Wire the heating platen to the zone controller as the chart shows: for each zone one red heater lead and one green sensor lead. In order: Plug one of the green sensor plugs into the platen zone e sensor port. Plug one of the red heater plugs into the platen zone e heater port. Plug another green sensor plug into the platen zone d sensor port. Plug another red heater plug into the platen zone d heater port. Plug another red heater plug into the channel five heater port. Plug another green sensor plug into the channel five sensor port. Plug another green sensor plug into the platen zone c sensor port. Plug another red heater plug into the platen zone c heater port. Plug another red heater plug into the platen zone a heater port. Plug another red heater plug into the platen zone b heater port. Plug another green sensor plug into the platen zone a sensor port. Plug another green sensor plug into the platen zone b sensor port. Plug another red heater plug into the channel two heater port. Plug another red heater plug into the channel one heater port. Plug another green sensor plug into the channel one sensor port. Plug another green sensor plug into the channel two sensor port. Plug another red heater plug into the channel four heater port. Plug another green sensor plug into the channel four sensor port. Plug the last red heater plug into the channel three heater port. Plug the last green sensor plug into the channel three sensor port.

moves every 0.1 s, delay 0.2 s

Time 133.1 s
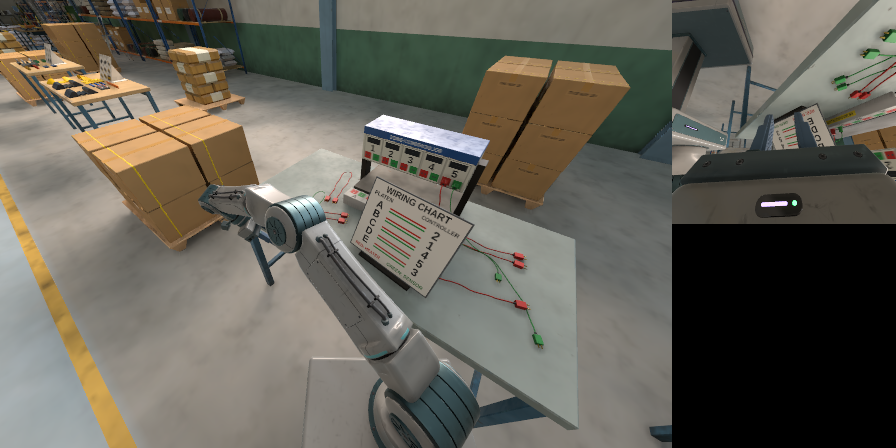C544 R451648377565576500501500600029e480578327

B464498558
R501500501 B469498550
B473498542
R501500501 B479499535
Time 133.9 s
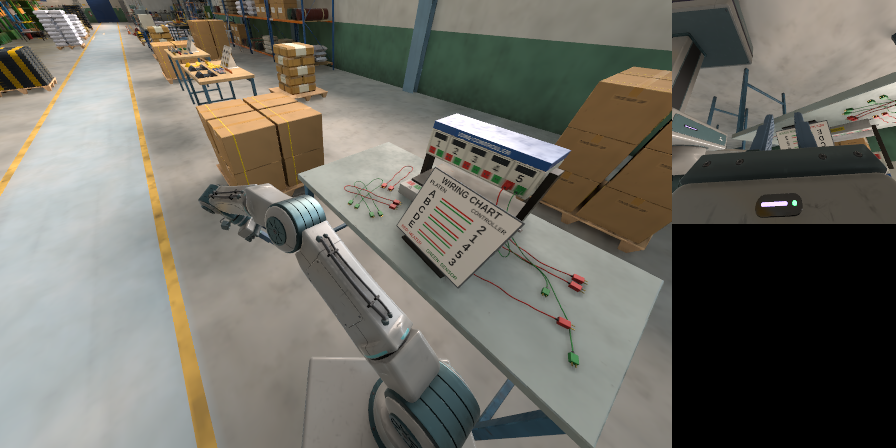C544 R451648378565576500501500600029e480578327

B512499502
B521499503
R500501502500500500500 B529500506
B536500508
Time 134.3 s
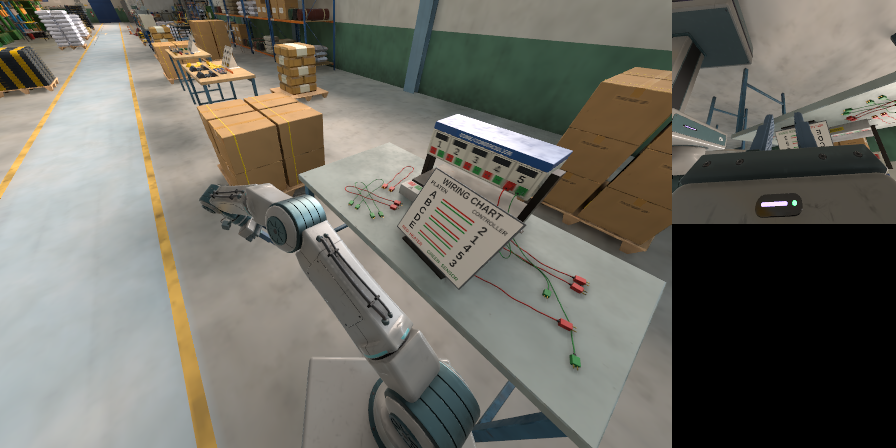C544 R451648378565576500501500600029e480578327

B543500508
B549500506
R501500501 B555500506
B560501505
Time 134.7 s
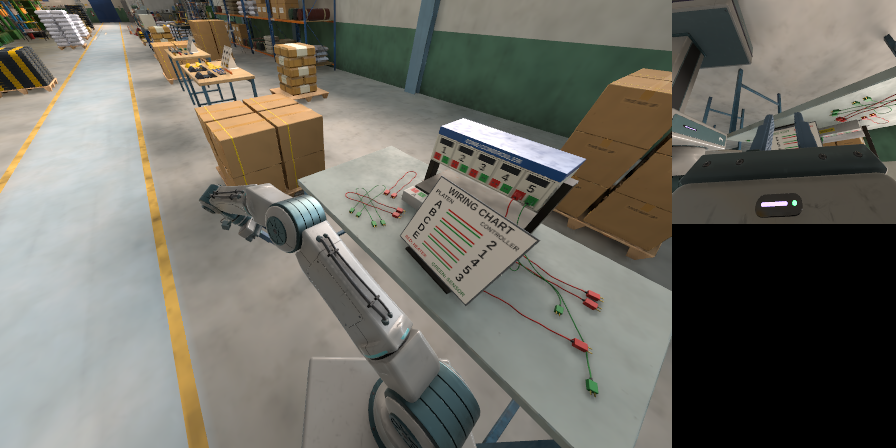C544 R451648378565576500501499600029e480578327

B564501505
B567501504
B570501503
B571501503
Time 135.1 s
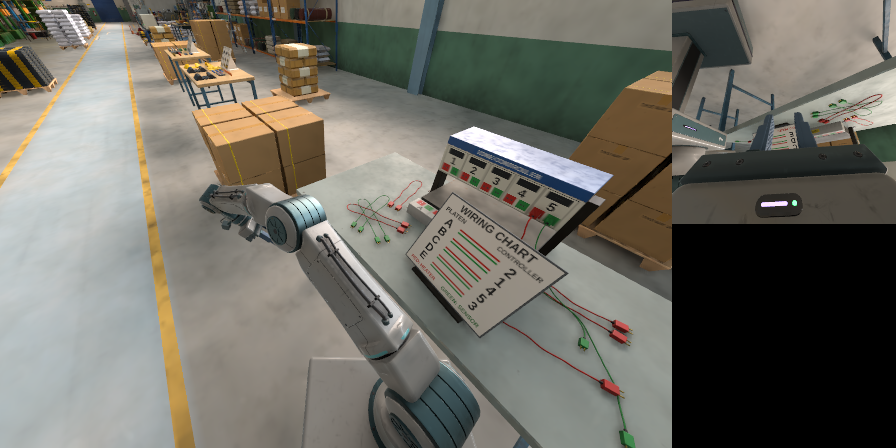C544 R451648378565576500501499600029e480578327

B570501502
B569501501
B567501501
B564501500
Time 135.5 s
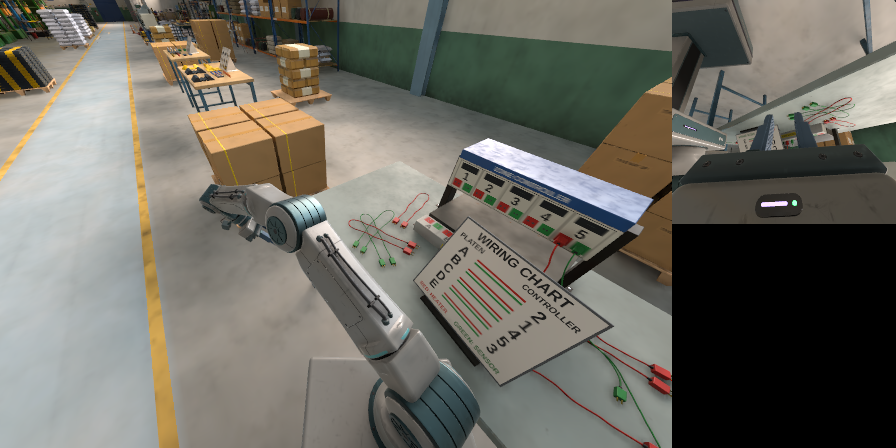C544 R451648378565576500501500600029e480578327

B560501499
B555501499
B549501499
B543501498
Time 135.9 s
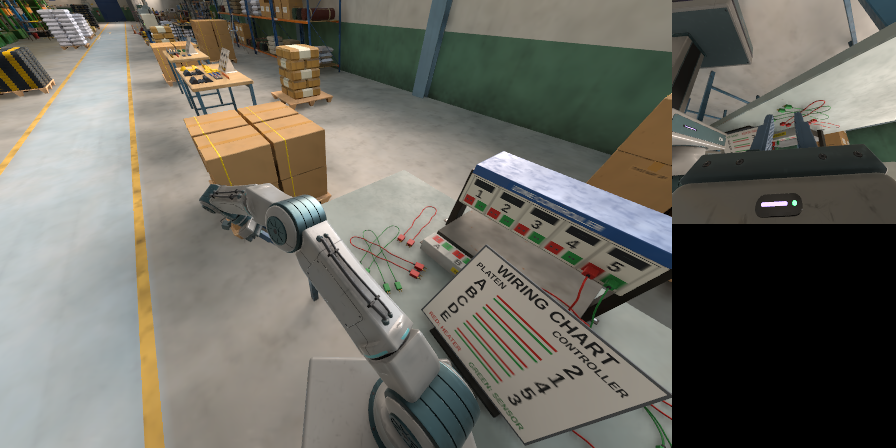C545 R451648378565576500501500600029e480578327

B536500498
B528500498
B520500499
B512500500
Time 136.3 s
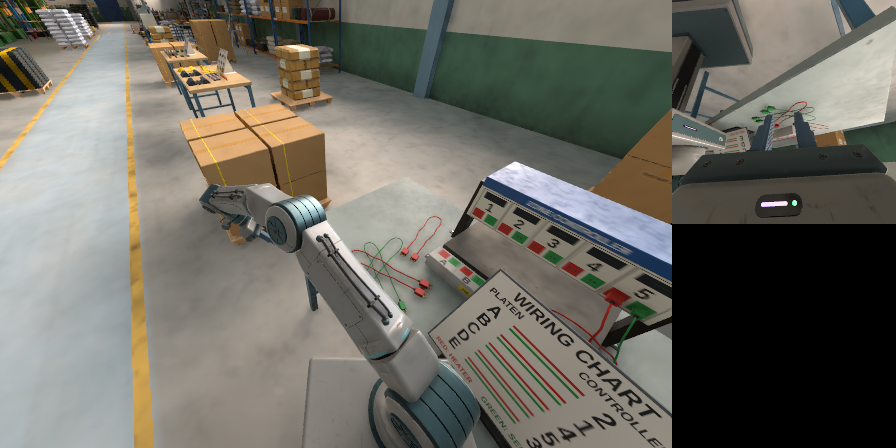C545 R451648377565576500501500600029e480578326

B504500499
B500500494
B499500484
B500500473
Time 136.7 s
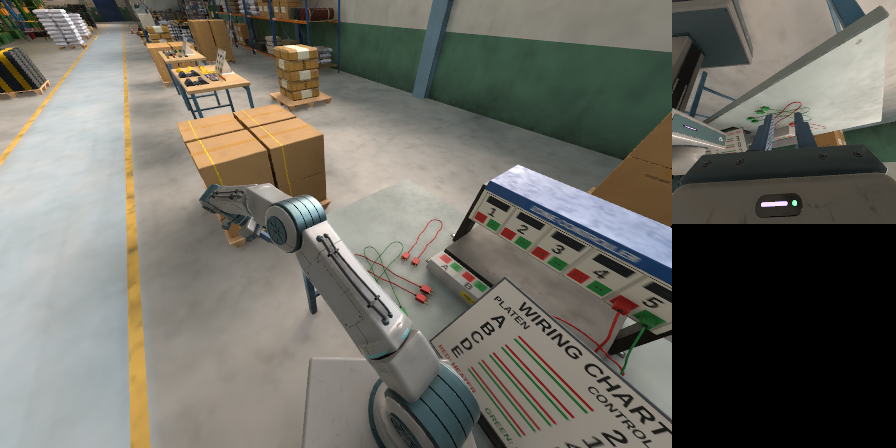C544 R451648378565576500501500600029e480578327

R502500502 B500500462
R502500501 B500500454
B500500446
R501500500 B500500439
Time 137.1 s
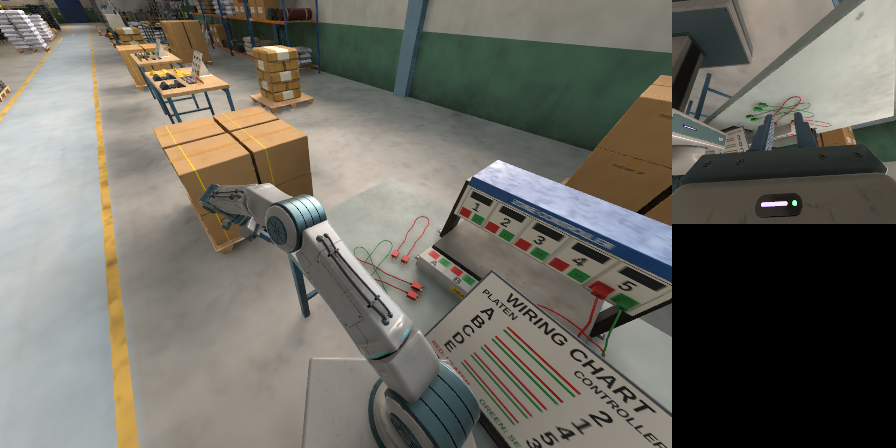C544 R452648378565576500501499600029e479578326

B500500432
B500500427
B500500423
B500500421
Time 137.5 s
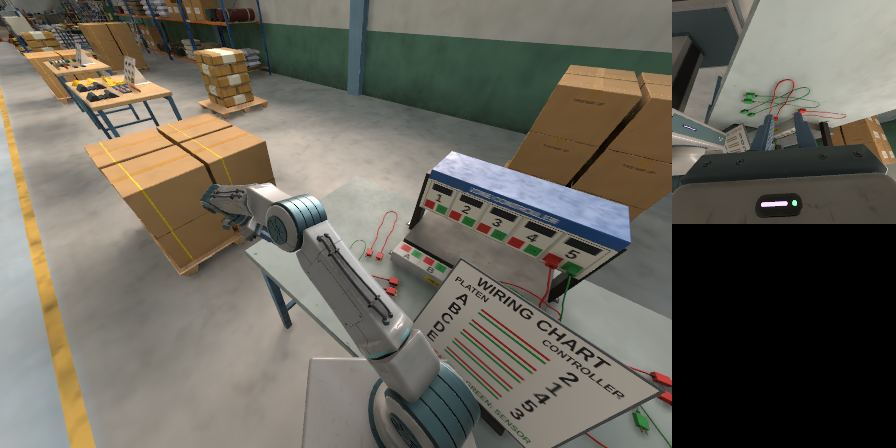C544 R452648378565576500501500600029e480578327

R501500500 B500500419
B500500419
B500500420
B500500423
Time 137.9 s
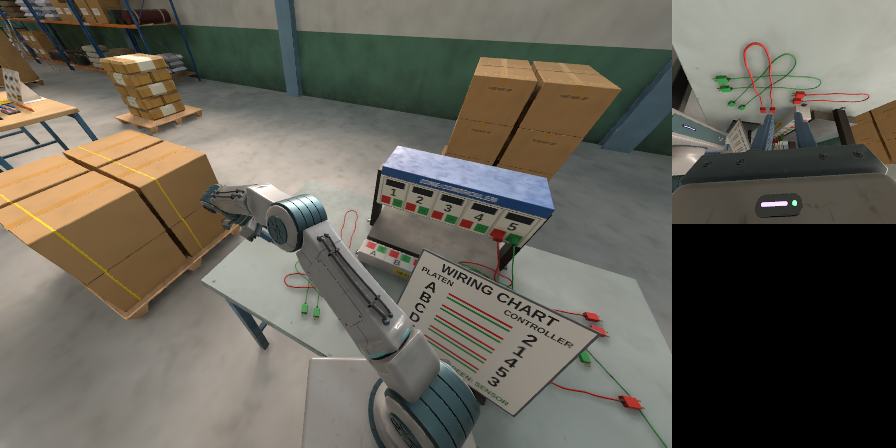C545 R452648378565576500501500600029e481578327

B500500427
B500500433
B500500440
B500500447
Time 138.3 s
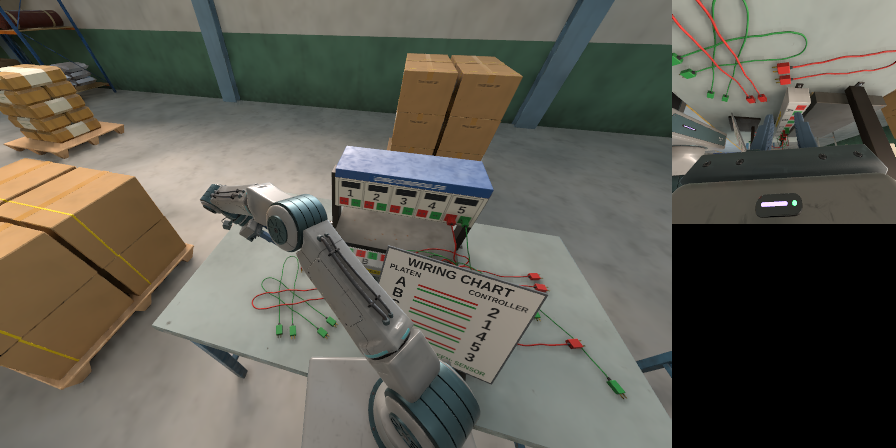C545 R452648378565576500501500600029e481578327

R499500499 B500500455
B500500464
B500500474
B500500484
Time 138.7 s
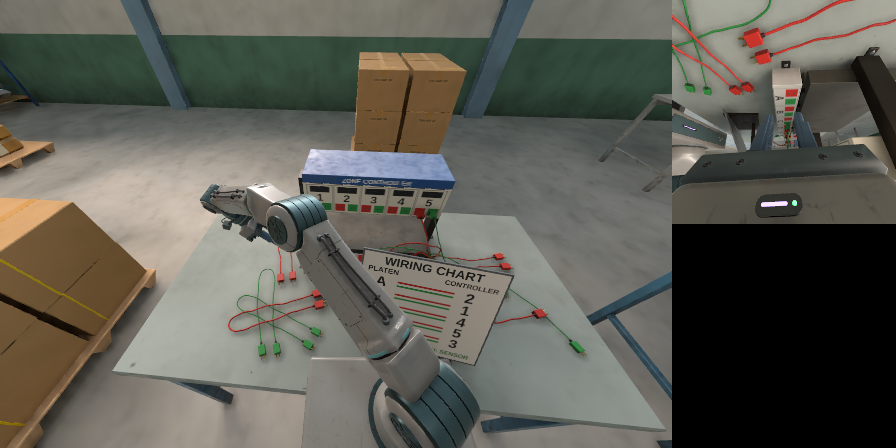C545 R452648378565576500501500600029e480578327

R499499499
hold
hold
hold
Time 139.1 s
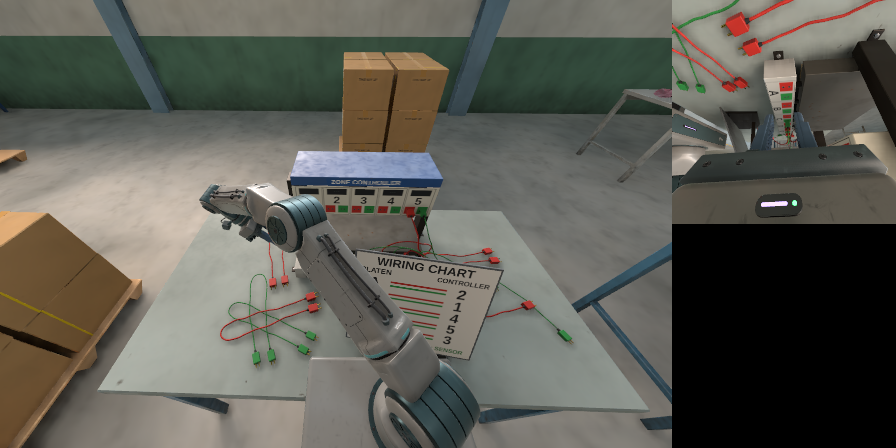C544 R451648378565576500501500600029e480578327

hold
R512496503502501498500
R527492506504503495500
R545487509507505493500
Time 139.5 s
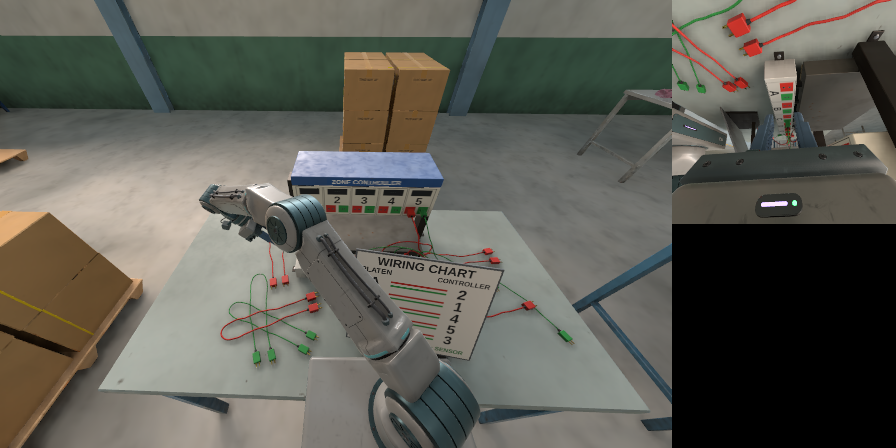C545 R453647378566575500501498600029e481577327

R559483512510507491504
R566481512512507491500
R568482512513507491503
R569482510513507491500
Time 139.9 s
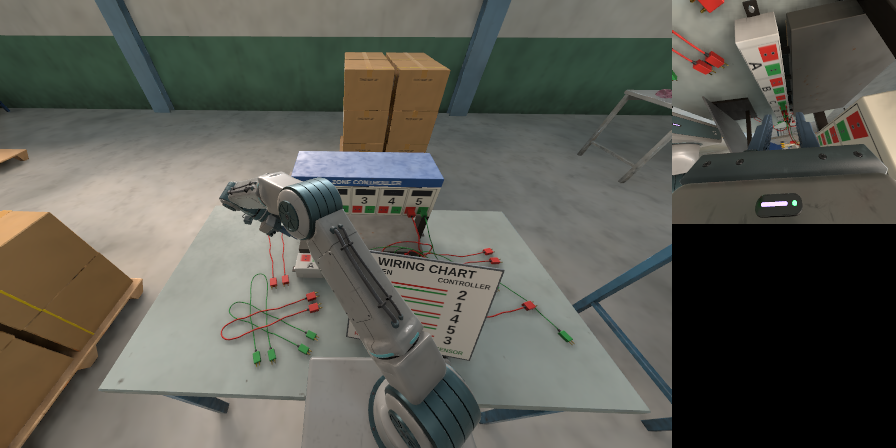C545 R477641382575566504509484598033e491564326

R569483510514507491504
R568483509515506492500
R567484508516505493500
R568485507517506494500e525480492
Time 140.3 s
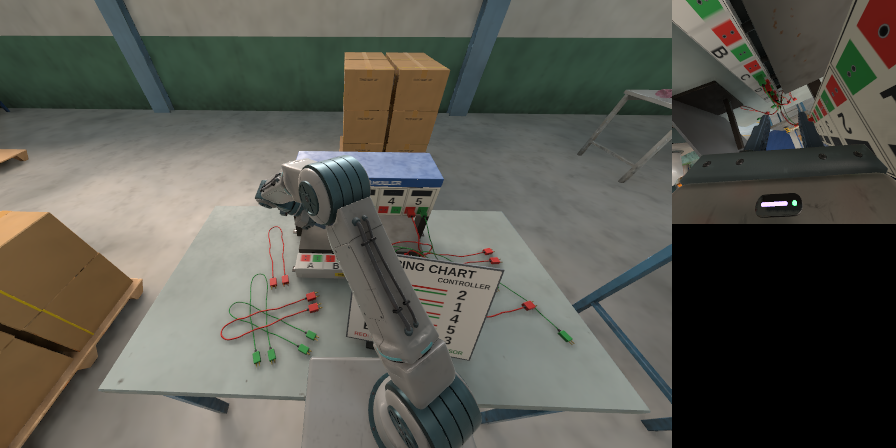C545 R507633386583555509515462591040e501553322

R569486506517506494500
R569488506518505495500
R568489505519505496500
R569490504520506497500
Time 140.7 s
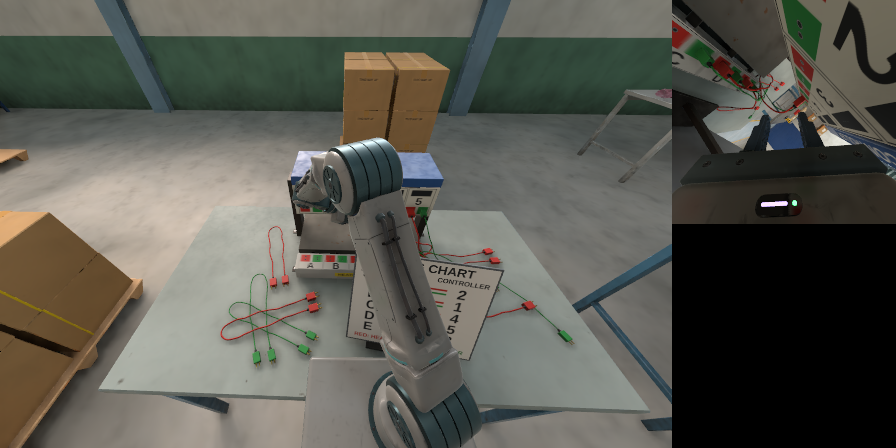C545 R537628389589544514518439577040e511545318

R569492504520506499500
R569494503521506500500
R569497502522506500500
R569499502523507502500
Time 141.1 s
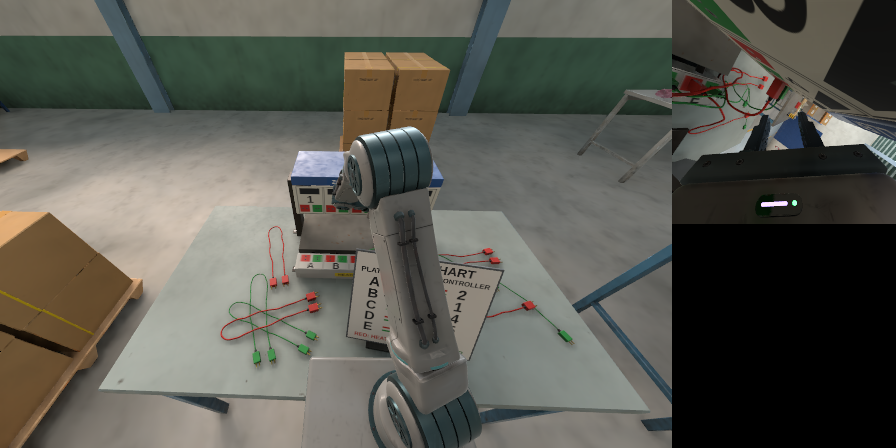C544 R567624390591537518523418553040e520541317

R569501502524507503500
R569503500525508505500
R568506499526509507500
R567510498527510508500
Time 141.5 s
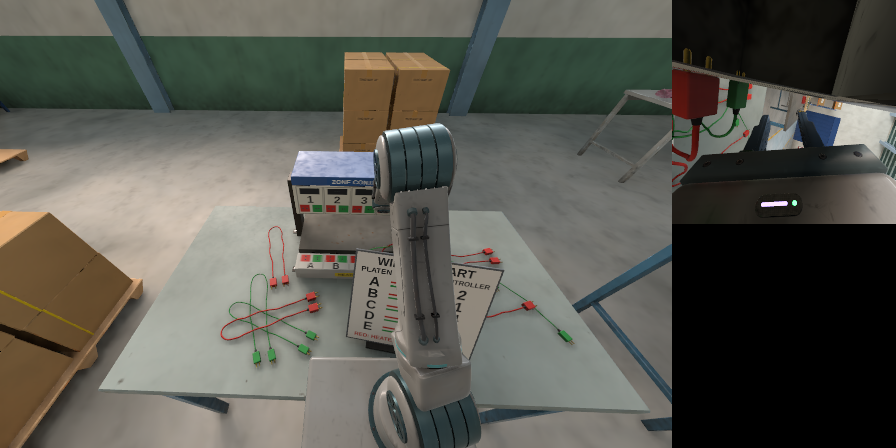C544 R598625390592534520530406517040e529542319

R567514498528511509500e531510513
R566519497529513511500
R564525496530515513500
R557530496530517513500
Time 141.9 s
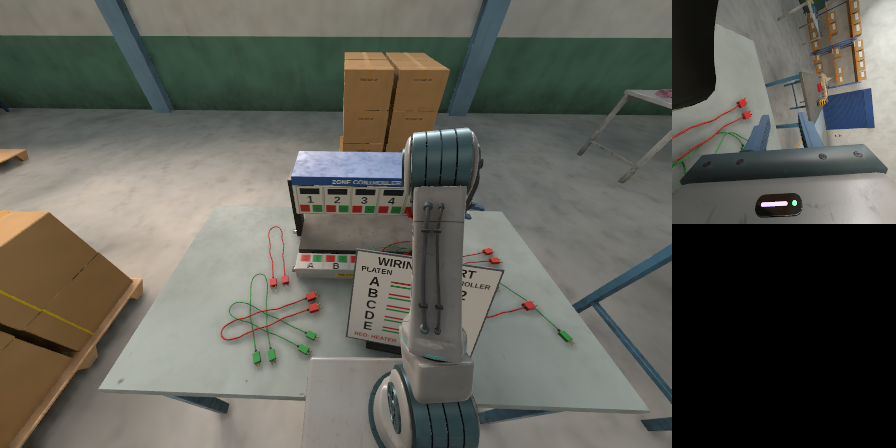C544 R627631388591538519542413472040e542546325

R551535496529518513500
R544540497529520514500
R537545497528521514500
R531548498527521513500
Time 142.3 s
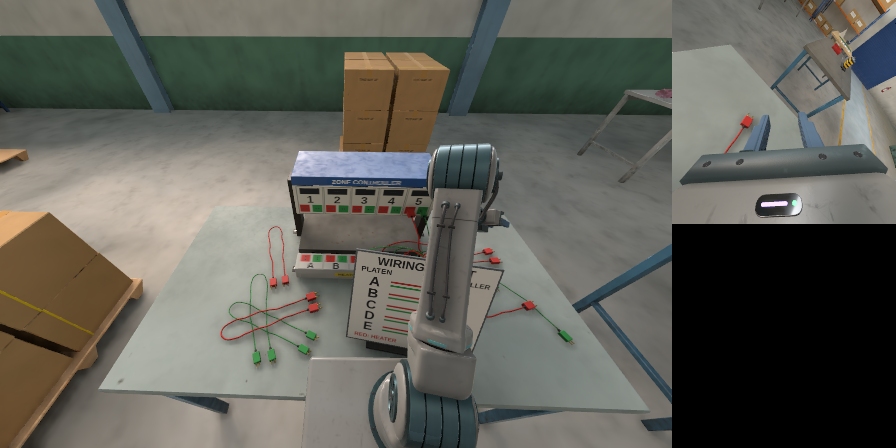C544 R650645386587548512541445427040e556556332

R526549498526522512500
R520546498523520511500
R514540499519517509500
R509530499514513507500
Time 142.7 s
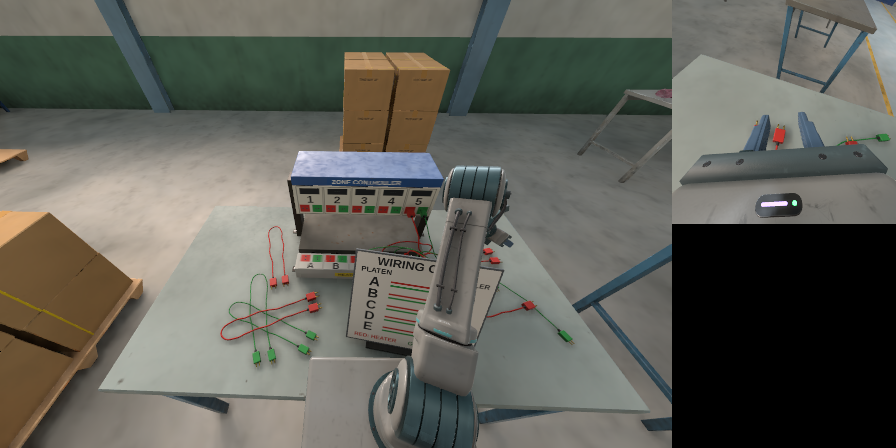C545 R662666385580559506519484403040e569570337

R506520500510509504500
R503510500505505502500
hold
hold
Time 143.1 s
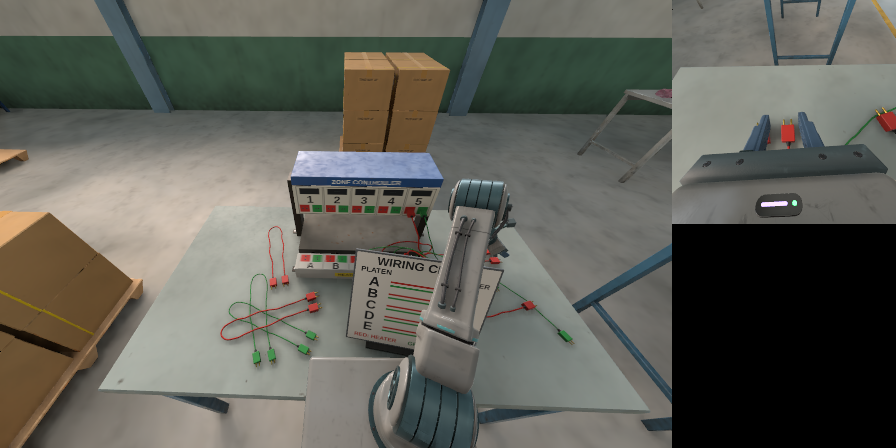C545 R665676384577564503504500400040e574577339

hold
hold
R499506499
R498513498e502508503
R498518498500501500500
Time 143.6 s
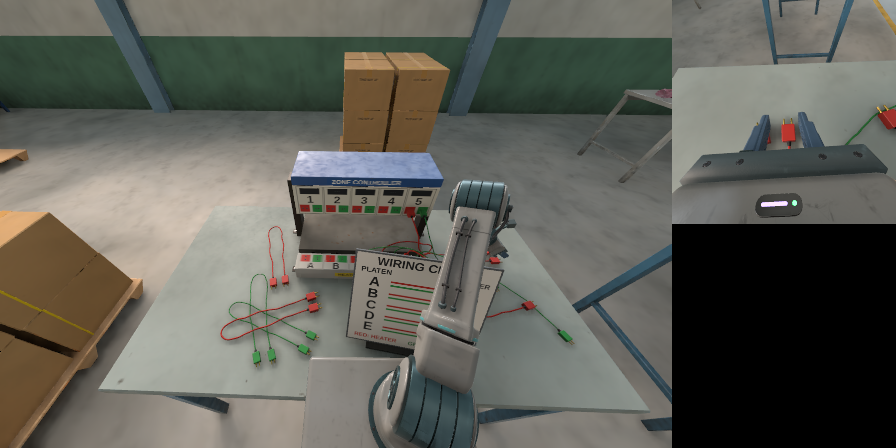C544 R665676384577564503504500400040e574577339

R498518497
R498516498500501500500
R499515498
R500512499
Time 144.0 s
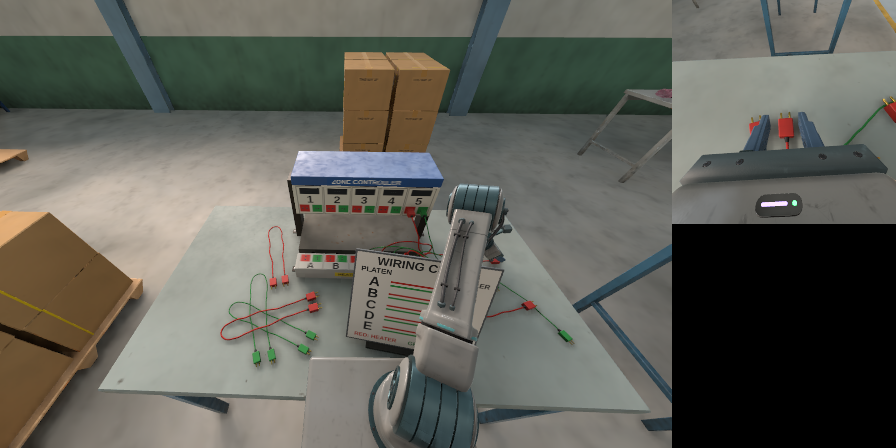C545 R664683383577564503503500400040e575582341

R500511500
R500508501
R500505501
hold
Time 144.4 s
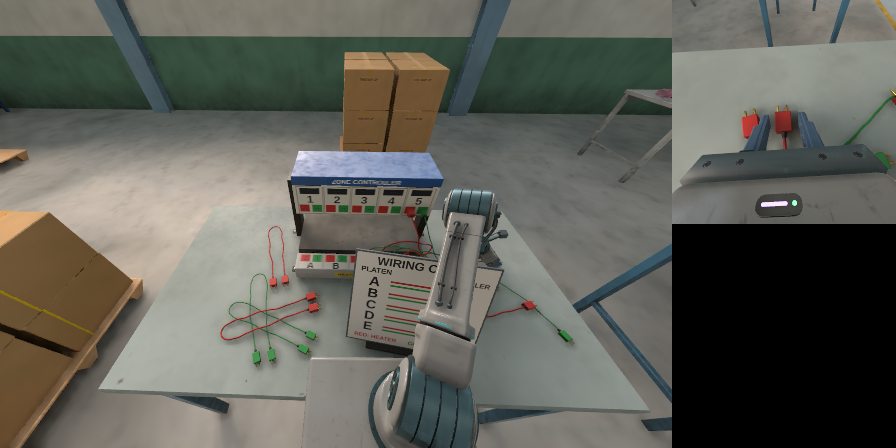C544 R664689383577564502503500400040e575586343

R499501500
R499500500500500500460
R500500500
hold
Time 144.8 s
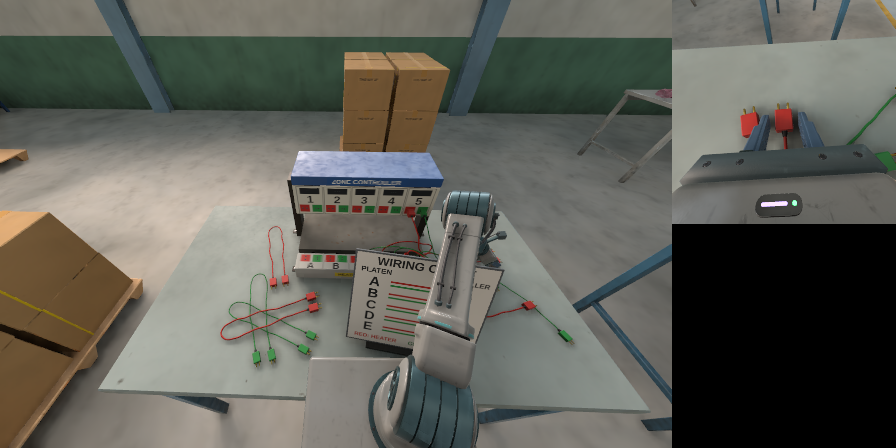C544 R664690383577564502503500400040e575587343

hold
R500499500
R500496500
R500492500
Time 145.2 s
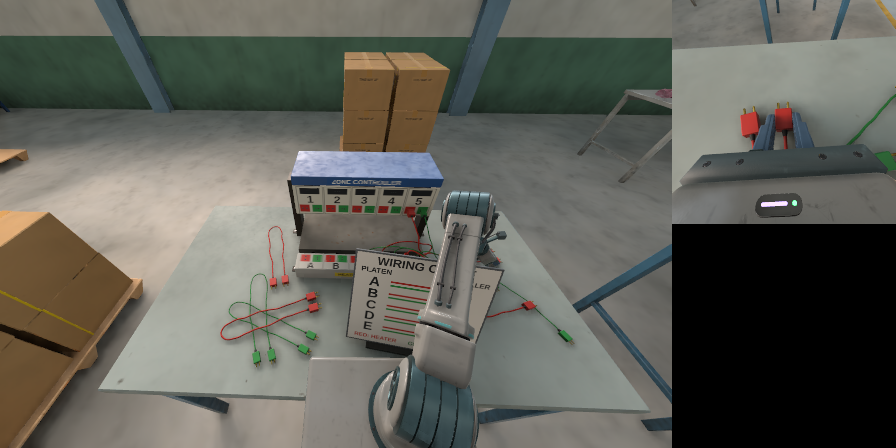C545 R664690383577564502503500400024e575586343

R500485500
R500480500
R500478500
R500481499
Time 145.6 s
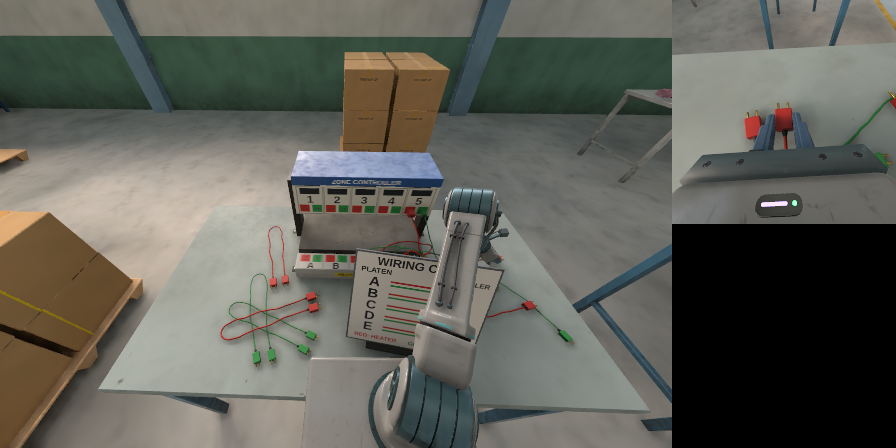C545 R664684383577564502503500400024e574582341

R500488500
hold
hold
hold
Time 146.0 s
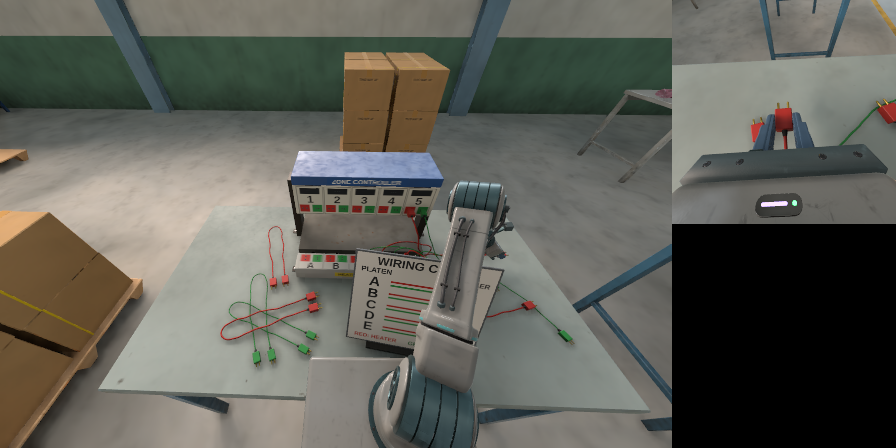C544 R664678383577564502503500400024e574578340

R496493499495496500500
R490483498490492501500
R482472497483488501500
R477463495477483502500
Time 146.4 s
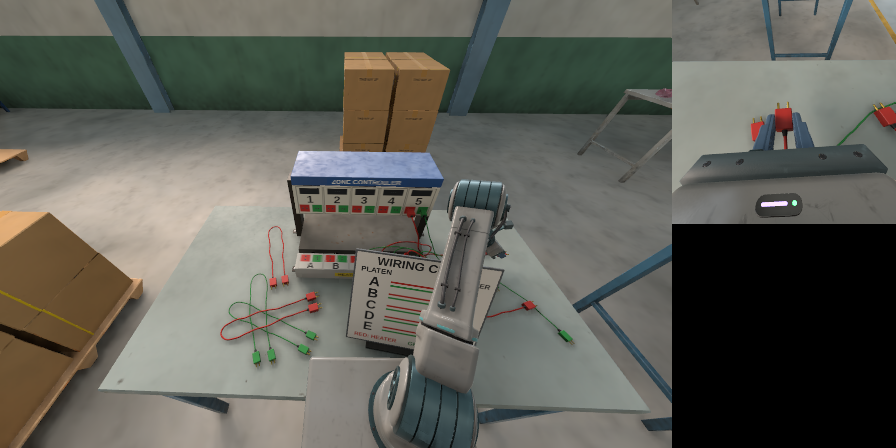C545 R662675383576565502509493401024e573574338

R471460495473480503500e495462477
R467459494472479502500e493464476
R463463495471479502500
R458467496471479503500
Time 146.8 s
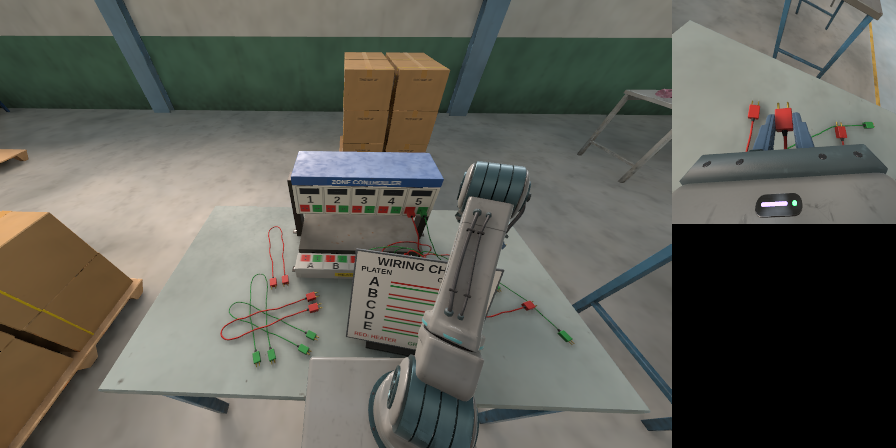C544 R650658381574567499537458417024e570559329

R454472496472479503500
R451476496473480503500
R450479497473481503500
R449481498474481503500
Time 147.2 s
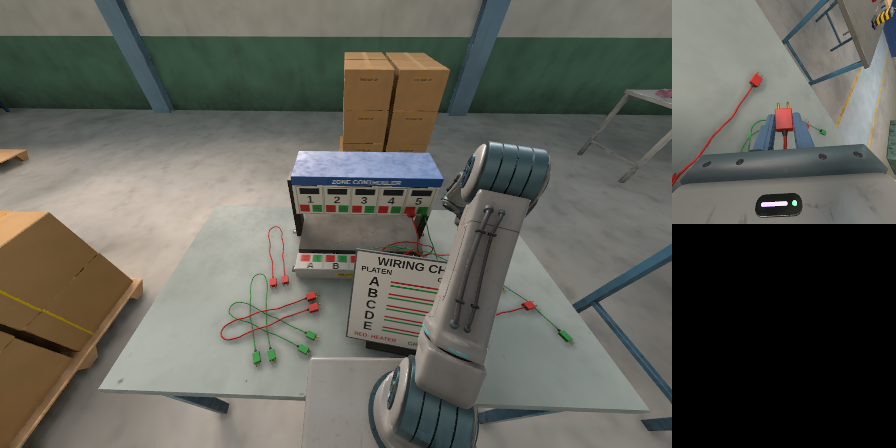C544 R630646380572569494560433456024e562548322

R449482498476481502500
R448482498477482501500
R448483499478482501500e485491493
R449483500479482502500
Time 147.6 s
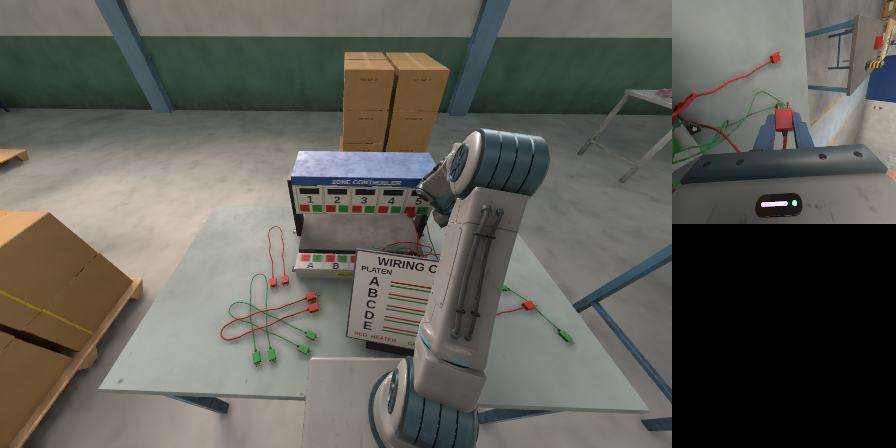C544 R608637379573568489568427501024e554542318

R449484499480483502500
R447487499480482502500
R447491500481482502500
R447495500482482502500
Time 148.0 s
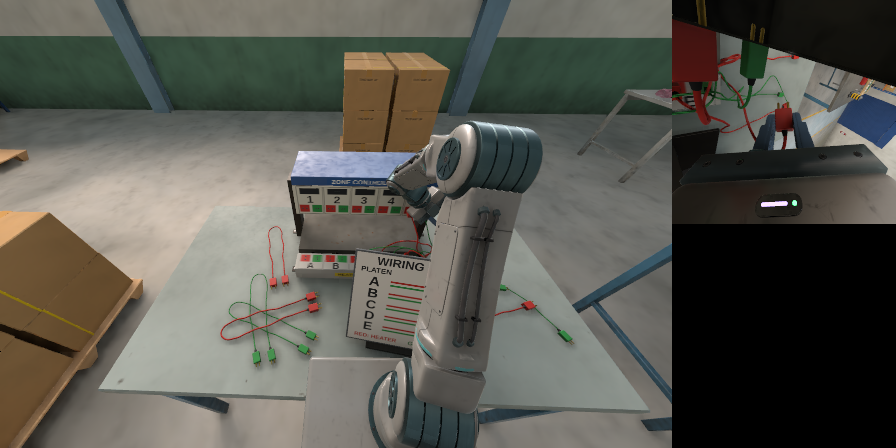C544 R585631379574567489564436542024e547539315

R447499501483482503500
R446503500484482504500
R446507499484482504500
R447511498484482504500e490507509
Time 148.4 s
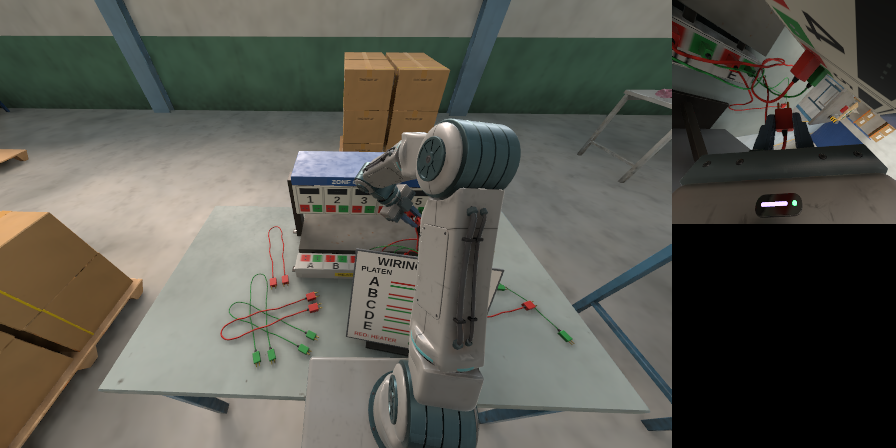C545 R562630379573568492551453572024e540539316

R448515499484481505500
R450519498485481506500
R451524497485482506500
R454529496485483505500
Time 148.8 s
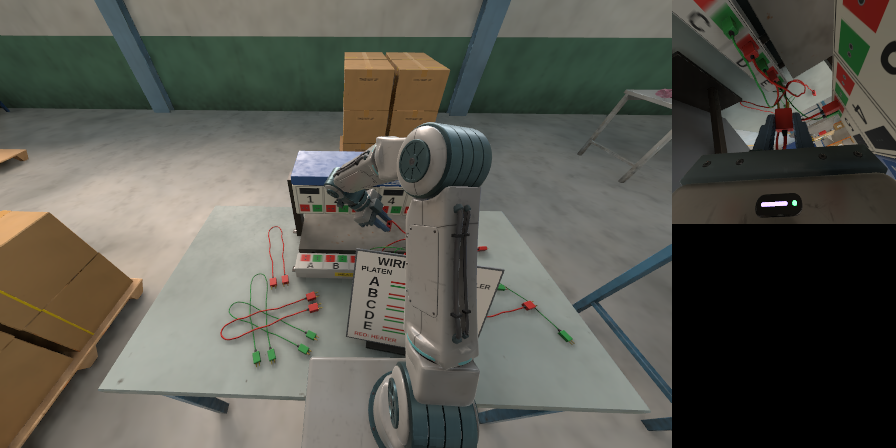C545 R539636379570572496529476593024e535542320

R459535497487484505500
R465539497489486505500
R478539498493492503500
R491537499497497501500e495521519
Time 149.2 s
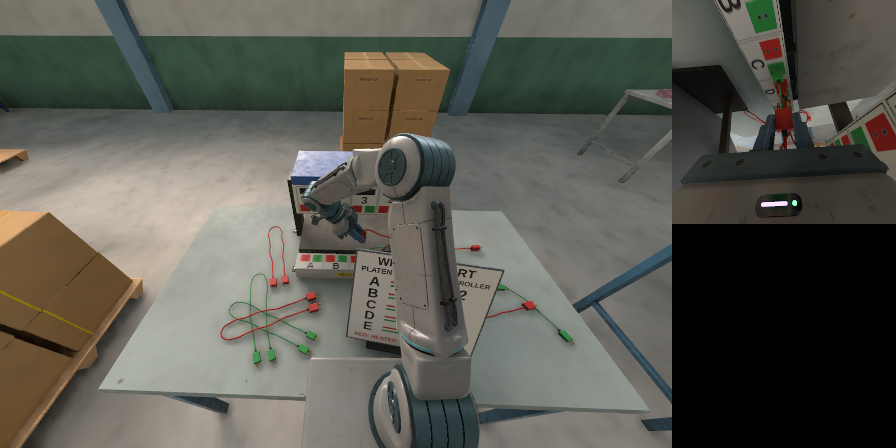C544 R521651377565576498507497600024e529551329

R498529500e499517515
R500521500
R500514499
R500508500
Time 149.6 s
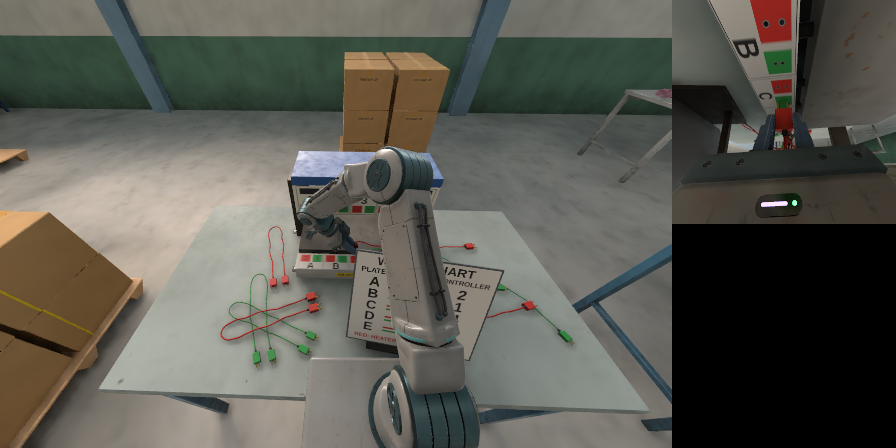C545 R518664377564576497504500600024e527559336

R501504500
hold
hold
hold
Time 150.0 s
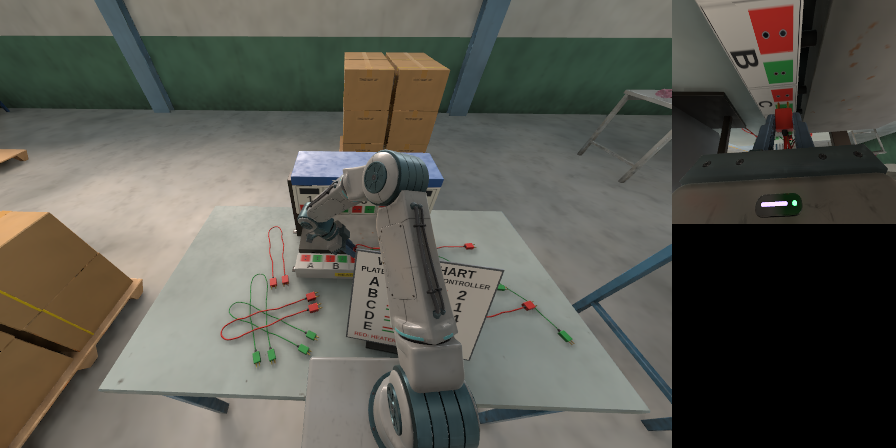C544 R519666377564576497504500600024e527560337

hold
R500501500
R500503500500500501500
R501505500
R502505500
R501505500
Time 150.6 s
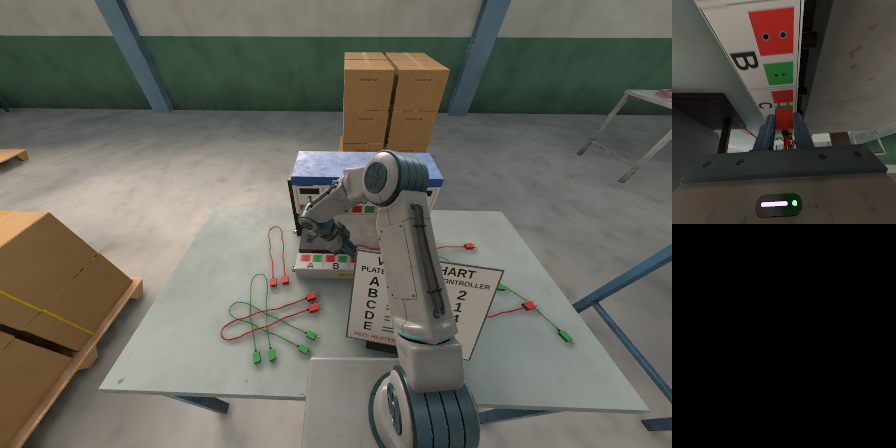C544 R519668377564577497504500600024e527560337

R500505500
R500505500
R500505500
R500506500
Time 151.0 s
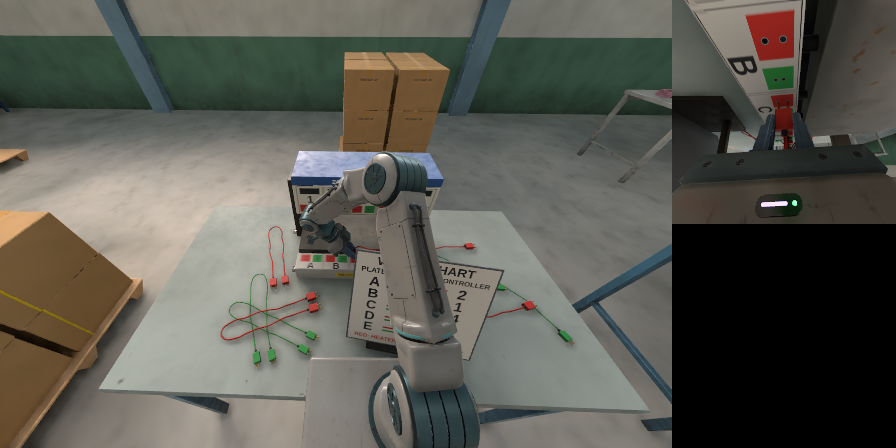C545 R519670377564577497504500600024e527562338

R500506500
R501507500500500501500
R501507500
R501507500
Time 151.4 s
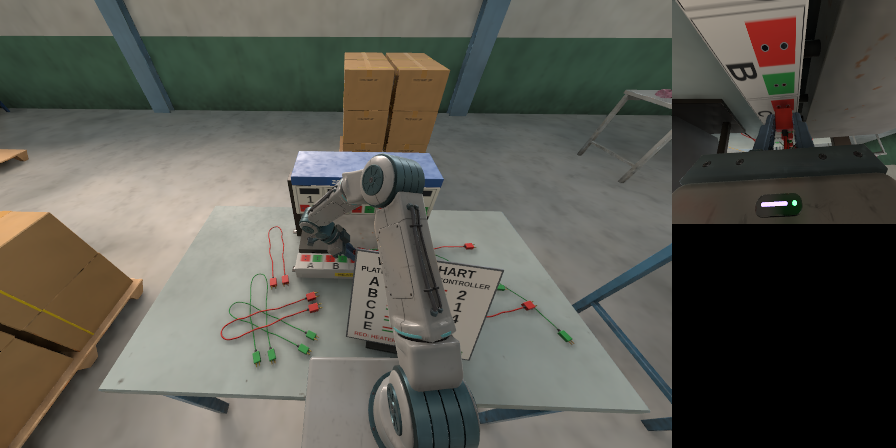C544 R519672377564577498504500600024e526563339

R500509500
R501510500
R501510500
R501510500
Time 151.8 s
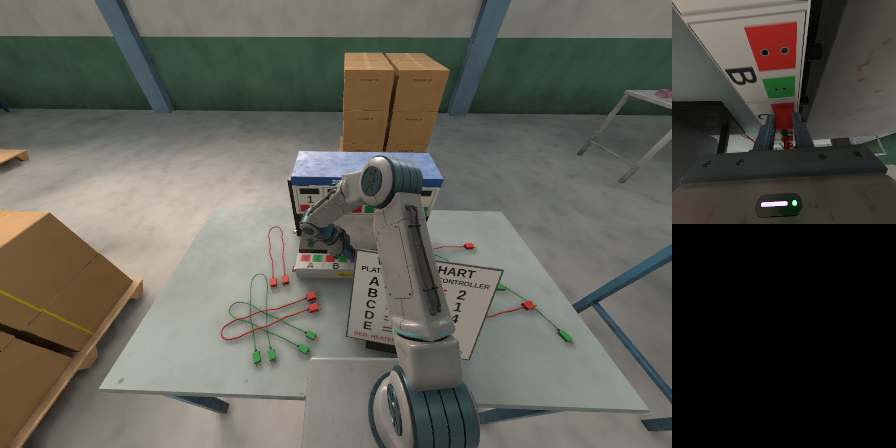C544 R519673378564577498504500600024e526564340

R501512500
R501513500
R501515500
R501516500
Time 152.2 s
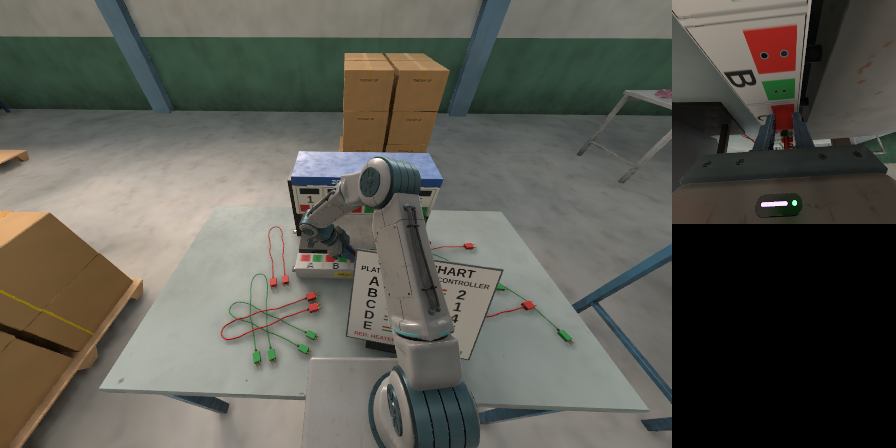C544 R519674378565576498504500600024e525565341

R501516500
R501517500
R500501501500500500500
hold
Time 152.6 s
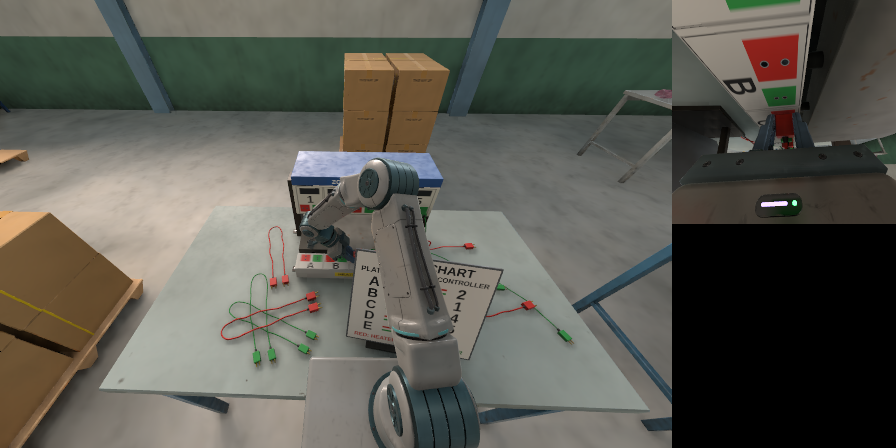C544 R519675378564576498504500600024e525566341

hold
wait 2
R500500500500500500500
hold
hold
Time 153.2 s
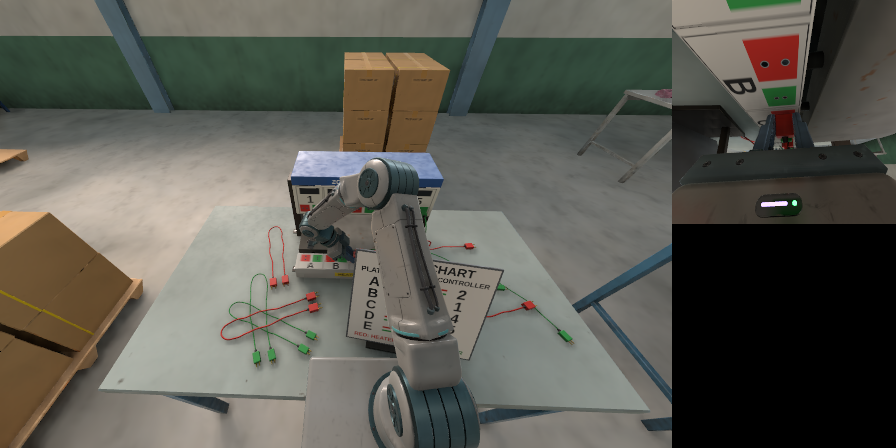C544 R519675378565576498504500600024e525565340

hold
hold
R500500500500500500510
hold
hold
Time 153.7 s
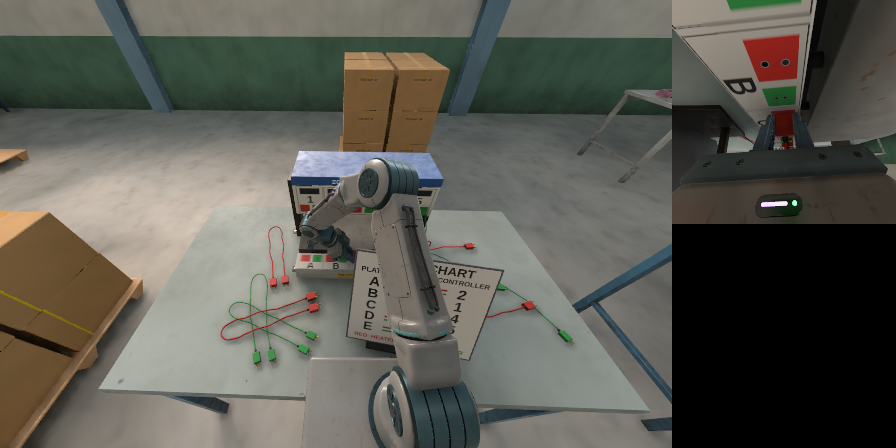C544 R519675377565576498504500600034e525565340

hold
R499498501
R497494501
R493487501
R488476501
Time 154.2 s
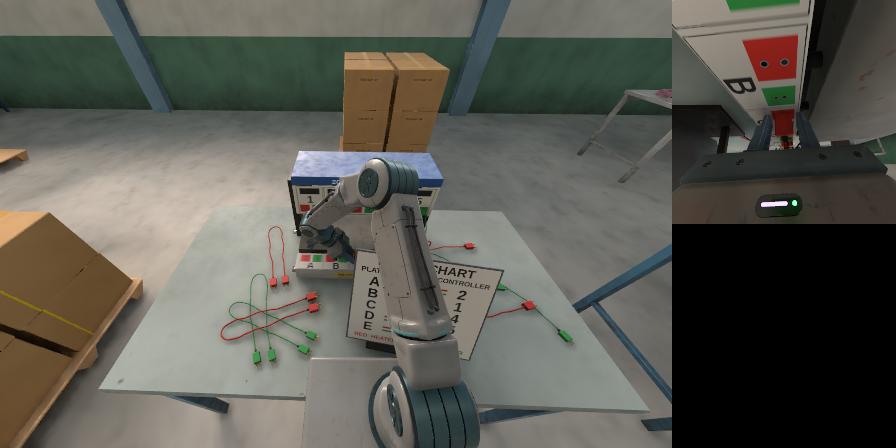C545 R518674378565576498504500600034e525565340

R482469504503498500500
R474466510509494499500
R464471519516489498500
R455484529523483499500
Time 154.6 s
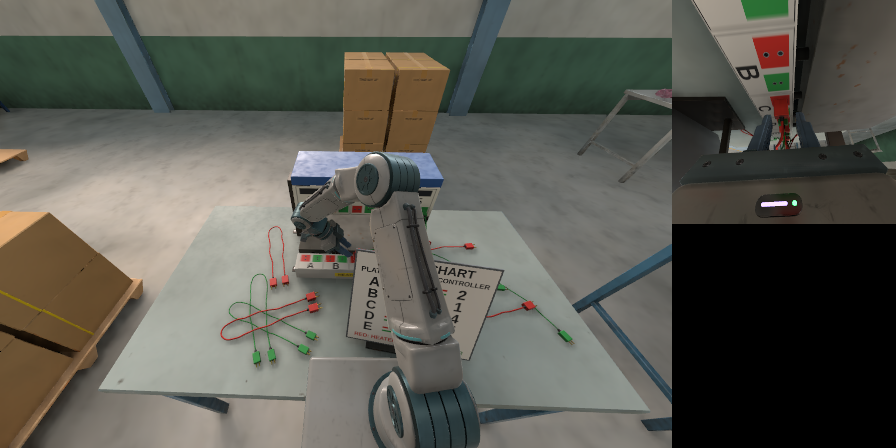C545 R510662380565576505499494600034e521558335

R448497536527478502503e471502492
R442506538526475505500e473509497
R438513537521471507500e475513501
R435517535515468507500e479516504
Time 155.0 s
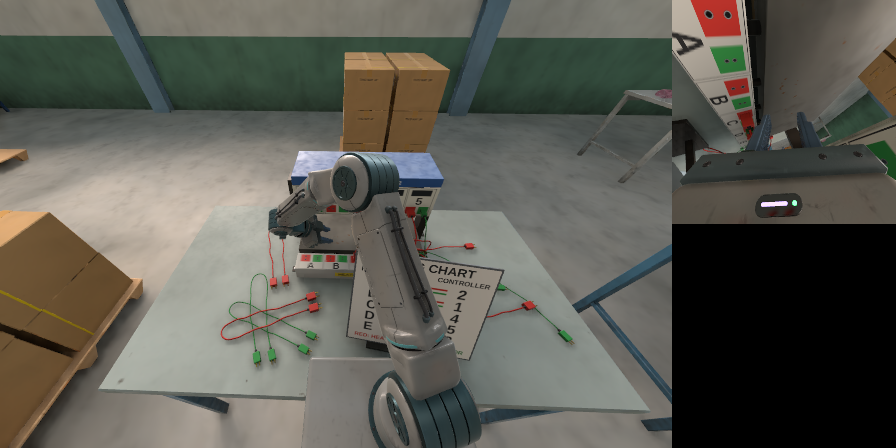C544 R488659395555567550472459586037e509558331

R435520530509465505503e485519507
R438522526505463502500
R443523521501462499500
R449524514497462496500
